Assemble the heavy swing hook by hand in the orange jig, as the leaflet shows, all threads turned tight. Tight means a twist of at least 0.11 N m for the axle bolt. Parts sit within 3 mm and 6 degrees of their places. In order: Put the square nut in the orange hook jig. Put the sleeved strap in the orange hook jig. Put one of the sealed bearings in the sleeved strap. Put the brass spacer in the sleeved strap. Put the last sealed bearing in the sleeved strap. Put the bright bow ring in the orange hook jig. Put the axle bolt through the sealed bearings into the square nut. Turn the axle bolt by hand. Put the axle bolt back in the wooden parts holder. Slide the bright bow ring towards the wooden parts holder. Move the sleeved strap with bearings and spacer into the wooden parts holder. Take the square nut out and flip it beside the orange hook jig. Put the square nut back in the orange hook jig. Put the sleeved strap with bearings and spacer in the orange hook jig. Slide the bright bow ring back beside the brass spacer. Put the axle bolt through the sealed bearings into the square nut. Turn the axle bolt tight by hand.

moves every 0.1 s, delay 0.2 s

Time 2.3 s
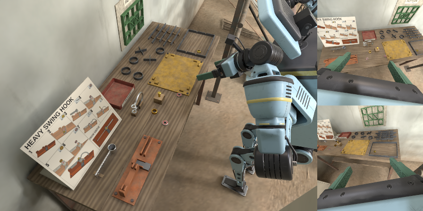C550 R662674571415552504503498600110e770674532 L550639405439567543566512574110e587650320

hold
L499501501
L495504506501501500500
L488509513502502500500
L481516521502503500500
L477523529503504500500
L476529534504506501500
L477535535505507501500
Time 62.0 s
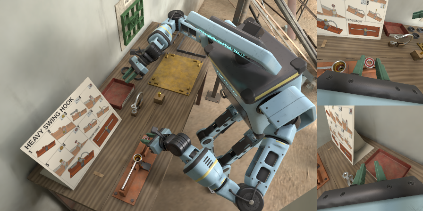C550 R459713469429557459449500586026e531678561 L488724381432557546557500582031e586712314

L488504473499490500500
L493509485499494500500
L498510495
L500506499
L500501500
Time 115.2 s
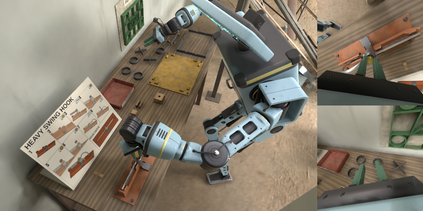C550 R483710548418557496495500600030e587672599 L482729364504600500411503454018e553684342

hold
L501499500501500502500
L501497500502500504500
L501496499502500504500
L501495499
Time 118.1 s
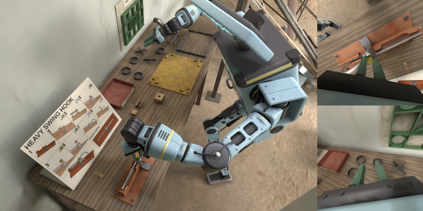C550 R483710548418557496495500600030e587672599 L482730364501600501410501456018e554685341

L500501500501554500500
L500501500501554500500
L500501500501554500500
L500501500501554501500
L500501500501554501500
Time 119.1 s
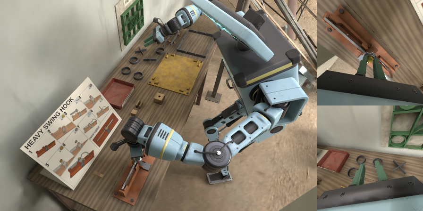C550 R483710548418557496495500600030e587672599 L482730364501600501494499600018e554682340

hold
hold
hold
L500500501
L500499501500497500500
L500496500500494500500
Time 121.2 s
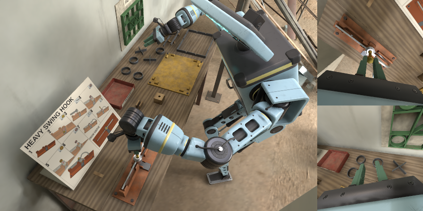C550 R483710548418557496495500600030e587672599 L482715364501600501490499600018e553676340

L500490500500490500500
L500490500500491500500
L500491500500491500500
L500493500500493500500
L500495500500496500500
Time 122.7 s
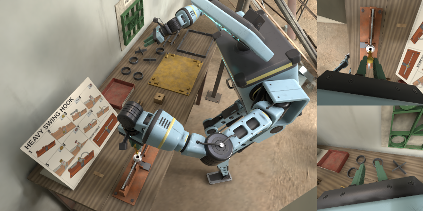C550 R483710548418557496495500600030e587672599 L482707364501600501410501543018e553670341

L500500500500449500500
L500500500500468500500
hold
hold
L500500500
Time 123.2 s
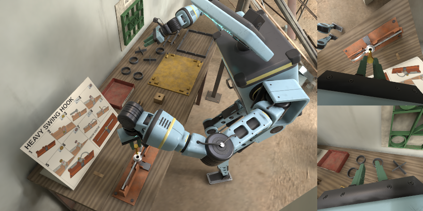C550 R483710548418557496495500600030e587672599 L482707363501600501410501457018e553671341

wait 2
L500503500
L500506500
L500510500
L500512500
L500512500500499501500
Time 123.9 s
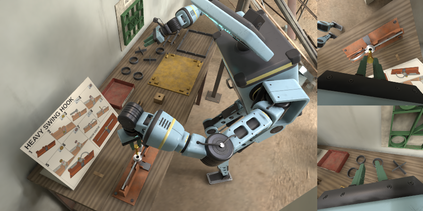C550 R483710548418557496495500600030e587672599 L482709364501600501410501456018e553671341

L500511500
L500510499
L500509499
L500509500
L501509500
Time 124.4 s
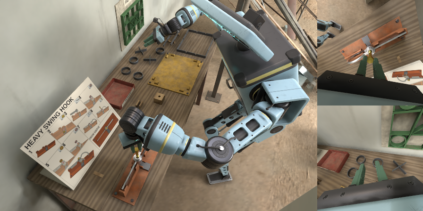C550 R483710548418557496495500600030e587672599 L482715363500600501411500455018e554675340

L501512500
L500515500
L500516500
L500515500
L500512500
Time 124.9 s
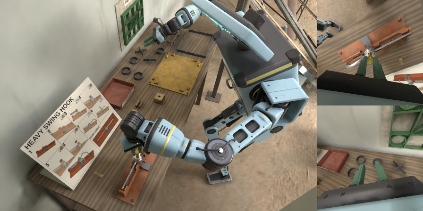C550 R483710548418557496495500600030e587672599 L482721363500600501411500455018e554678339

L500510500
L500507500
L500505500
L500503500
hold
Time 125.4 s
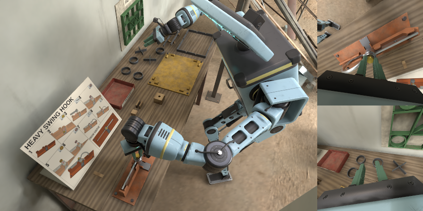C550 R483710548418557496495500600030e587672599 L482728363500600501411500455018e555681339

hold
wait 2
L500494501
L500488500
L500479500
L500473500
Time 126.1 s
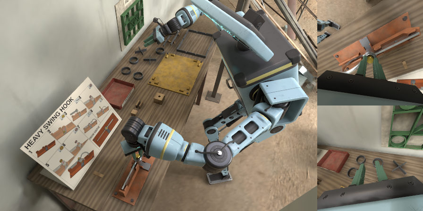C550 R483710548418557496495500600030e587672599 L482728363500600501411500455018e555681339

L500469500
L500470502499501500500e497483503
L499476511499504500500e494485507
L498484523500508499500e491489512
L497494536500513499500
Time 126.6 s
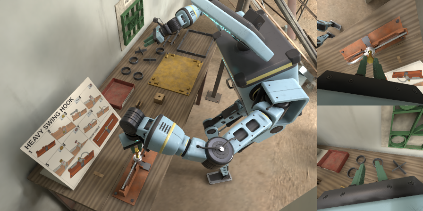C550 R483710548418557496495500600030e587672599 L482714364500600501410500456018e554674340

L496498546500516500500
L497501551500517500500
L499501551501518500500
L502502549501518500500
L505502549500519500500
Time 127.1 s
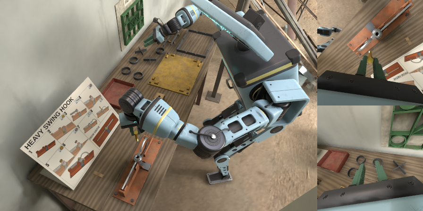C550 R483710548418557496495500600030e587672599 L480710384501600501402501479018e547671350

L508503548500519500500
L511503546501518500500
L514504545501517500500
L516503545500518500500
L518504545500518500500
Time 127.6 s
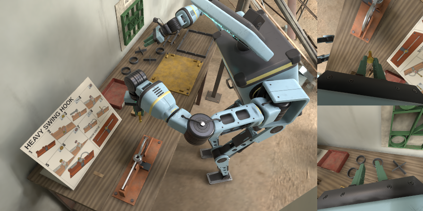C550 R483710548418557496495500600030e587672599 L484711411501600501401501515018e541672363

L519504545500518500500
L519504544500518500500
L520504544501518500500
L520504544501518500500
L519504543500518500500
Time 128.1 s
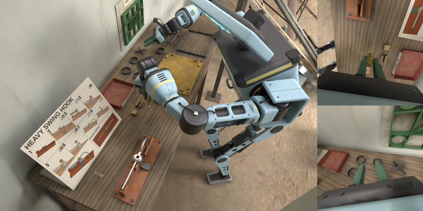C550 R483710548418557496495500600030e587672599 L493713436501600500412501547018e537673375

L518503541500517500500
L516504536500514500500
L512508528500511500500
L509512519500508500500
L505512510501505500500
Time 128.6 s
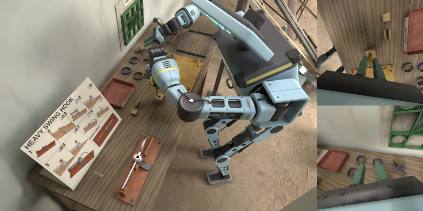C550 R483710548418557496495500600030e587672599 L503716459501600500432500573018e536674391

L501511504
L500507500
hold
L500500500
hold
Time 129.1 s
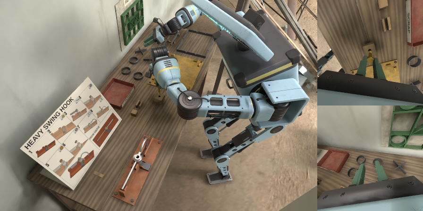C550 R483710548418557496495500600030e587672599 L506721464501600501438500578018e536677395

hold
L501502500
L501505500
L501508500
L501509500
L500509500
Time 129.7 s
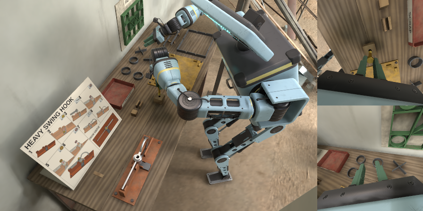C550 R483710548418557496495500600030e587672599 L506723465501600501438500578018e536677395

L500509500
L500510500
L500511500
L500513500
L500514500
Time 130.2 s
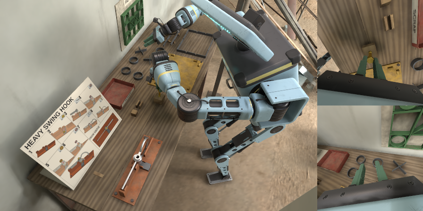C550 R483710548418557496495500600030e587672599 L506729465501600501438500578018e536680394

L500512500
L500508500
hold
hold
L500500500
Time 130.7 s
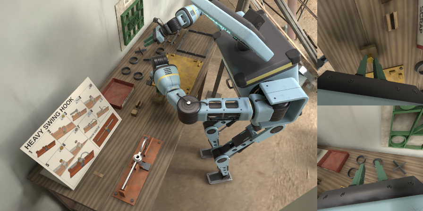C550 R483710548418557496495500600030e587672599 L506735465501600501438500578018e537684394

L500500500500500500518
hold
hold
hold
hold
hold
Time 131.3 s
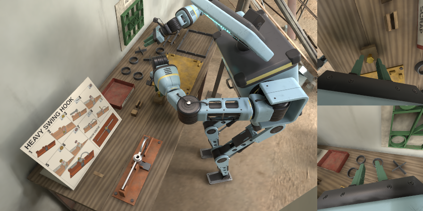C550 R483710548418557496495500600030e587672599 L506735465501600501438500578036e537684394

L500494500
L499488498499500500500
L497480490498499502500
L495476480496496505500
L491481463493493508500
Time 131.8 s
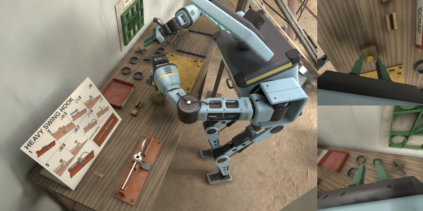C550 R483710548418557496495500600030e587672599 L506732464501600500438500578036e536682394

L488489450491491510500
L487493444489491511500
L487494443488491511500e505481466
L487493443488490511500e506476469
L488493444488490510500e507478473
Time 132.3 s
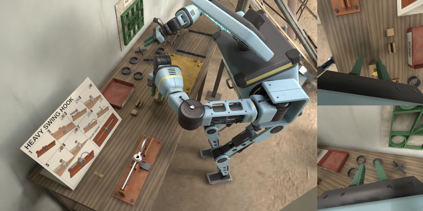C550 R483710548418557496495500600030e587672599 L501723443486598485428500570036e537675380

L488493443487490509500e509475475
L488492442486490509500e509477479
L489491443486490509500e509479482
L490492443486490508500e510479485
L489491445486491507500e509485485
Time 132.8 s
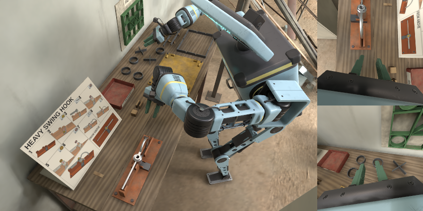C550 R483710548418557496495500600030e587672599 L494719411473587459416500555036e541662365

L490493448487491507500e507495486
L491501457490493505500e504501490
L493510467493496503500
L495512480496498502500
L497511490
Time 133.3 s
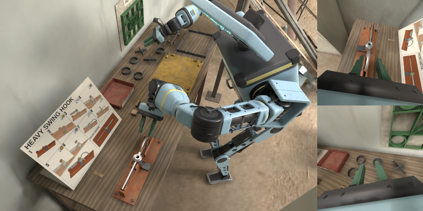C550 R483710548418557496495500600030e587672599 L489717382472571436408500540036e545656357

L498506497
hold
L500500500
hold
hold
hold
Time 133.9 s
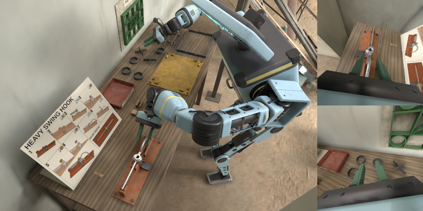C550 R483710548418557496495500600030e587672599 L488721376472568433408500538036e546659355

L499503499
L498507497
L497513493500500499500
L497517491
L497518492
L496515492
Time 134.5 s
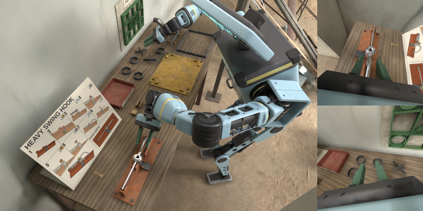C550 R483710548418557496495500600030e587672599 L487725374473569432408501538036e545661354

L497512494
L498508496
L499504498
hold
hold
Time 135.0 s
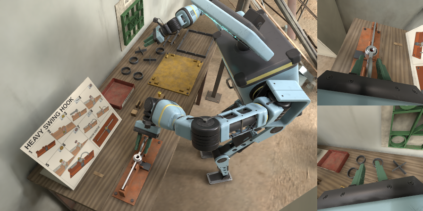C550 R483710548418557496495500600030e587672599 L485732371473568432408501538036e545665354

L500500500500500500464
hold
hold
hold
hold
hold
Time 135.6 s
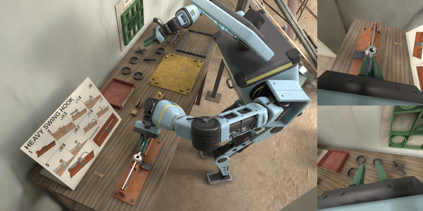C550 R483710548418557496495500600030e587672599 L485732371473568432408501538010e545665353

hold
L501500502501499500500
L502500505
L504499510501500499500
L505499513501500499500
L506499516
L507500518
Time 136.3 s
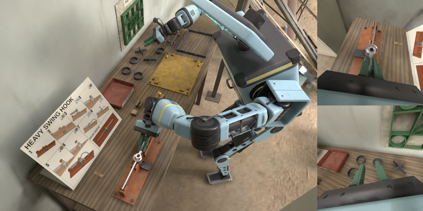C550 R483710548418557496495500600030e587672599 L486732373473569433407501537010e545665354

L508499519e495496512
L508498518e495496512
L506498516
L505500514499500500500
L504500509499500501500
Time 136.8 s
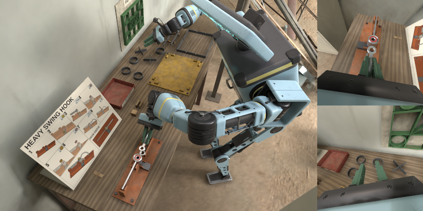C550 R483710548418557496495500600030e587672599 L490732383474569433407501537010e543665360

L503500506
L501500503
hold
hold
hold
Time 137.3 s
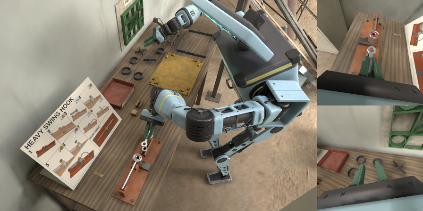C550 R483710548418557496495500600030e587672599 L492732387473569432407500537010e541665363

hold
L500499500500500500526
hold
hold
hold
L500498500
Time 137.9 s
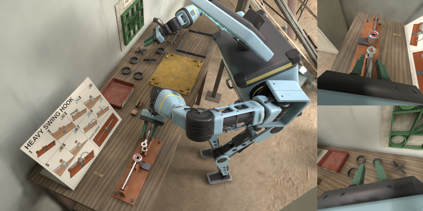C550 R483710548418557496495500600030e587672599 L491732387473569432407500537036e541665363

L500493500
L499484497500500500520
L497474491
L492475480
L486486466501500499500
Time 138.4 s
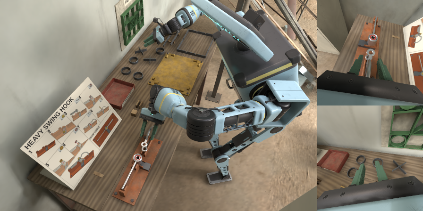C550 R483710548418557496495500600030e587672599 L491726386473569432407500537048e542663362

L482495456502500499500
L481498454
L483501459501500500500
L487504468e507500488
L491507478501500500500
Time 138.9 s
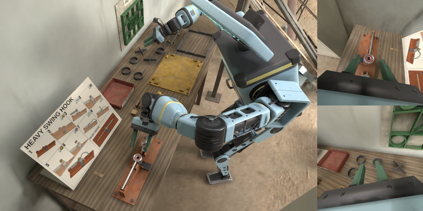C550 R483710548418557496495500600030e587672599 L483721366474570434407501537056e548659351

L495508489
L499508497
L500504500
hold
hold
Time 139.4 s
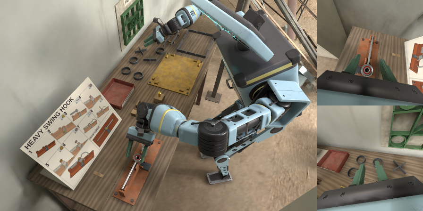C550 R483710548418557496495500600030e587672599 L480724358474571435407500537056e550661347

L499503498
L499505496
L498510493
L496513491
L495514490
L496513490
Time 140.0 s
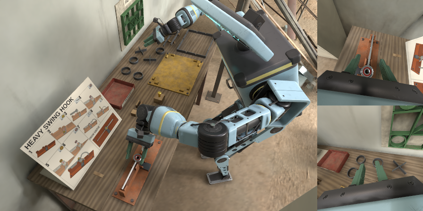C550 R483710548418557496495500600030e587672599 L479727356474571435407500537056e550663346

L497512491
L497510491
L498508493
L498506496
hold
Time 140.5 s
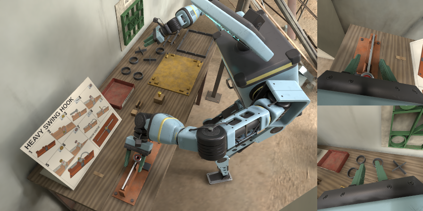C550 R483710548418557496495500600030e587672599 L477734351474571435407500537056e550667346

hold
L500500500500500500460
L500500500500500500460
L500500500500500500460
L500500500500500500460
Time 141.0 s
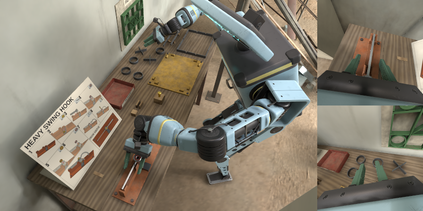C550 R483710548418557496495500600030e587672599 L476735349474571435407500537048e550668346

hold
hold
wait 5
L500498500
L500496501
L500492501
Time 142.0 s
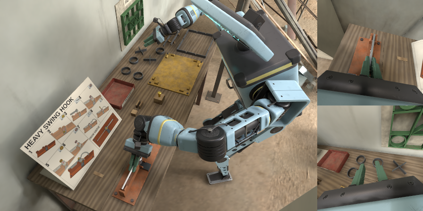C550 R483710548418557496495500600030e587672599 L476735349474571435407500537006e550668346

L500488501
L500487500
L500487500
L500490501
L500493501
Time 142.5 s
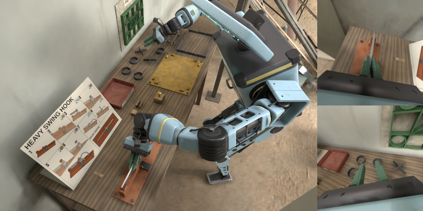C550 R483710548418557496495500600030e587672599 L477731349474571435407500537006e550666345

L500496501
hold
hold
L501499500
hold
hold
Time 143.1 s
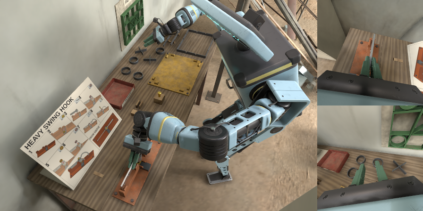C550 R483710548418557496495500600030e587672599 L476729350474571435407500537006e551664345

hold
L499494500
L495489500500502500500
L482488499501506500500
L468492497501511499500e495499508
L456498496501515499500e492502513
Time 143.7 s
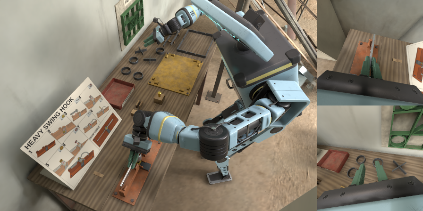C550 R483710548418557496495500600030e587672599 L476726349473571435408500538006e551663345

L451505495502517500500e488510516
L456518496502516500500e489519516
L465528497501513500500e490525517
L479533498500508500500e490525516
L490530500500504501500
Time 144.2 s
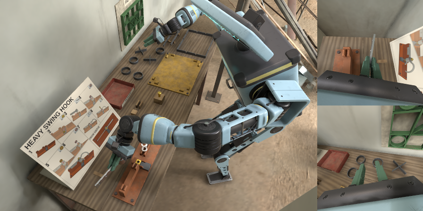C550 R483710548418557496495500600030e587672599 L453728347459573446420500561006e546668352

L497522501
L500515501
L500509500
L500507500
L500505500
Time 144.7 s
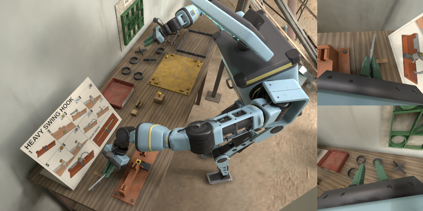C550 R483710548418557496495500600030e587672599 L447743346454573449425499567006e543678358

L501504500
L501502501
hold
hold
L500500500500500499524
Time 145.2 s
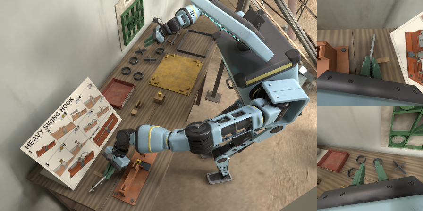C550 R483710548418557496495500600030e587672599 L447746346454573449425499567006e543680358

hold
hold
hold
L500501500
hold
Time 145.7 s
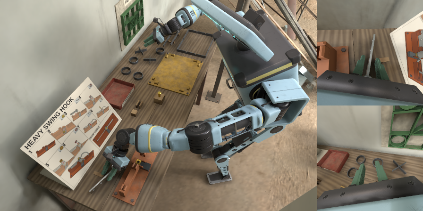C550 R483710548418557496495500600030e587672599 L447746346455573449425500567030e543680359

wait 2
L501494501
L502486501
L504475503500501501500
L507467505501503502500
L513469506503507504500
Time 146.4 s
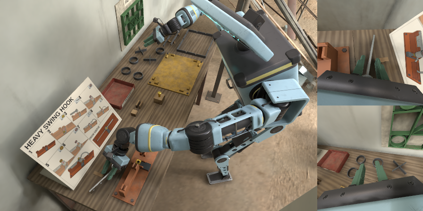C550 R483710548418557496495500600030e587672599 L447743347455573449425500567030e543678358

L519478508505512506470
L522488510506515507500
L522496511506516507500e529492464
L523500511507516507500
L523501511508516506500
